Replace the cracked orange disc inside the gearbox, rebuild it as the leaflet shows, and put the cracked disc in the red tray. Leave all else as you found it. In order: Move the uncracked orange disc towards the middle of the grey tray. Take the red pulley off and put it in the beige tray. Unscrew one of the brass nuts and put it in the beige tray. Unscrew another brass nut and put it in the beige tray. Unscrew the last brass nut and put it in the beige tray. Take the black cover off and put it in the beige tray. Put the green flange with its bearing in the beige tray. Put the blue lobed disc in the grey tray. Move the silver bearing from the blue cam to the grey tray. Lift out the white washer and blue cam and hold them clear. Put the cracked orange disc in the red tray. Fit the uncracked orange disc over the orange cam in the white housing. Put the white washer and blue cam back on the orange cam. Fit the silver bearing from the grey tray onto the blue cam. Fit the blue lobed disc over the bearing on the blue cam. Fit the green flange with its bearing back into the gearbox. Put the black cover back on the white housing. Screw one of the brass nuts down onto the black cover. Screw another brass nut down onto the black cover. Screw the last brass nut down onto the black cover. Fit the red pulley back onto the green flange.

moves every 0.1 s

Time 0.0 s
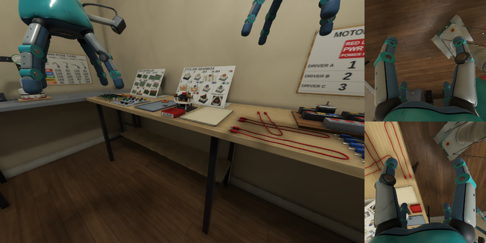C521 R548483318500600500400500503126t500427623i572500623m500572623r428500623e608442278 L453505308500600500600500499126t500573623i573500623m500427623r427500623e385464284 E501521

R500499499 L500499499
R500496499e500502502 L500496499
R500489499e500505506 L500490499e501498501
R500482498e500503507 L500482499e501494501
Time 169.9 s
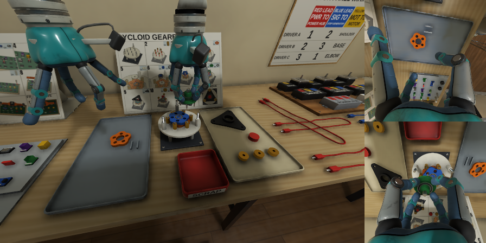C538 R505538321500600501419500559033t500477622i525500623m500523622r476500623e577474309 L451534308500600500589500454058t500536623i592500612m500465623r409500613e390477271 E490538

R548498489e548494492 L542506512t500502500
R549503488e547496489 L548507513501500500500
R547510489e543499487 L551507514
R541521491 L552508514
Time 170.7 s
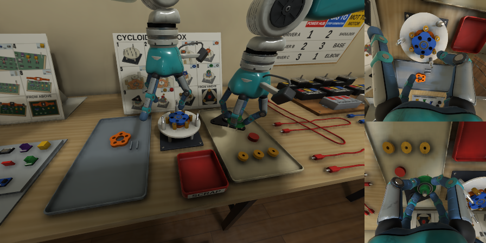C538 R537554315500600501419500559033t500477622i525500623m500523622r476500623e606479300 L492542321499600500589500454064t500538623i592500612m500461623r409500613e431482284 E490538

R506521499 L518515505
R501519499 L507510502
R500517499
R500513499 L501499499
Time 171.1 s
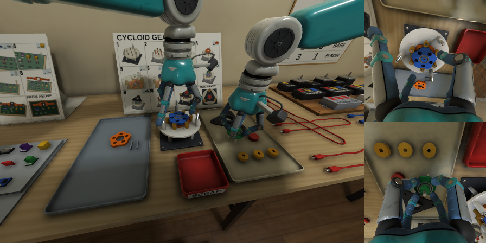C538 R539562315500600501419500559033t500477622i525500623m500523622r476500623e606484299 L497546322499600500589501454064t500538623i592500612m500461623r409500613e437484283 E490538

R500508499
R500505499
R500503499
hold
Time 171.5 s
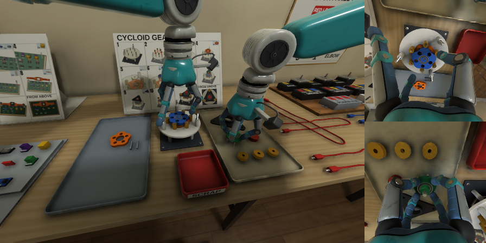C538 R539566315500600501419500559033t500477622i525500622m500523622r476500623e605486299 L498546322500600500589500454064t500538623i592500612m500461623r409500613e437484284 E490538

hold
R500502499t500508496i484500493m500486493r516500492 Lm500501500r495500496
Rt500502499i493500497m500494497r507500497
Rt500494501i503500500m500505500r497500500
Rt500492502i507500501m500508501r493500501
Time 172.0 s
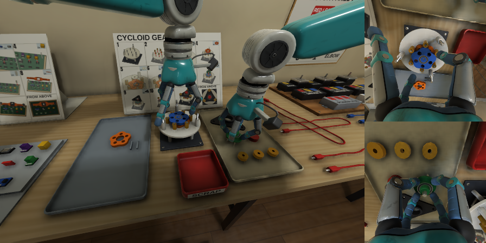C538 R539566315500600501419500559036t500476622i525500622m500525622r475500622e605486299 L498546322500600500589500454063t500538623i592500612m500462623r405500609e437484284 E490538

Rt500490502i508500501m500510502r491500501
R501501499t500490502i508500501m500506501r491500501
Rt500492501r495500500
R500499500500500501500i501500500r499500500 L500498499
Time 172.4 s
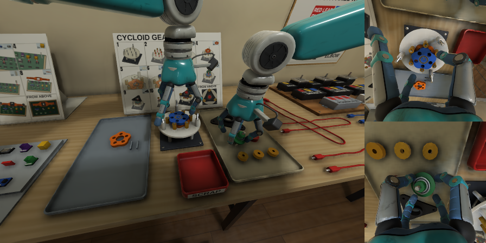C538 R539567315500600501419500559054t500465623i533500623m500532623r466500623e605486299 L498546322500600500589500454063t500538623i592500612m500462623r404500609e437484283 E490538

R500493499t500500499i498500500m500498500r502500500
R500483499t500508498i490500498m500490498r510500498
R500474499t500514497i483500495m500483495r517500495
R501468499t500515496i481500493m500481493r519500493
